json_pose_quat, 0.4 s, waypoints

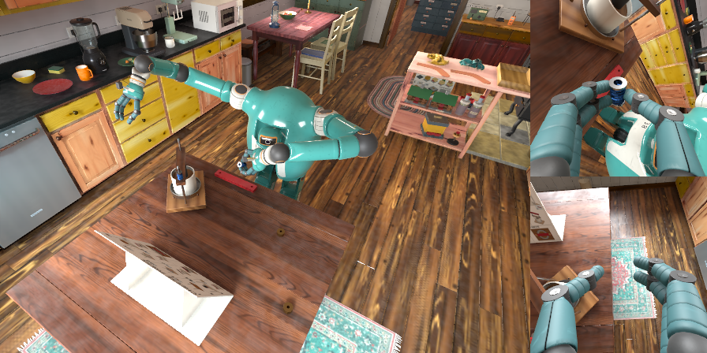R 536 -463 1251, 66 -1 -75, -1 -100 0, 40, tips 0 -29 146, 12 28 147, -12 28 147. L 389 27 1120, -12 -75 -65, -59 -47 66, 13, tips 0 14 144, 12 -17 146, -12 -15 146. Base. Camera 1152 555 1898, -65 -36 -67, -51 86 3
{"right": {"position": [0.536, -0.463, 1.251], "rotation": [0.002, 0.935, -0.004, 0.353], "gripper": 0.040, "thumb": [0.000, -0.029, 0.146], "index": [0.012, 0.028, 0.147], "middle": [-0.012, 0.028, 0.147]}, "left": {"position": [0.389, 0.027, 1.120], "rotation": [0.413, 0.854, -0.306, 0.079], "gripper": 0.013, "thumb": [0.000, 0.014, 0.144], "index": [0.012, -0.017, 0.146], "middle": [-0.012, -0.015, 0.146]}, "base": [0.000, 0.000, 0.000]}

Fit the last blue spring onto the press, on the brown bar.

{"right": {"position": [0.537, -0.463, 1.251]}, "left": {"position": [0.408, -0.090, 1.157], "rotation": [0.457, 0.750, -0.433, 0.204], "gripper": 0.000, "thumb": [0.000, -0.016, 0.127], "index": [0.012, 0.009, 0.134], "middle": [-0.012, 0.010, 0.133]}}
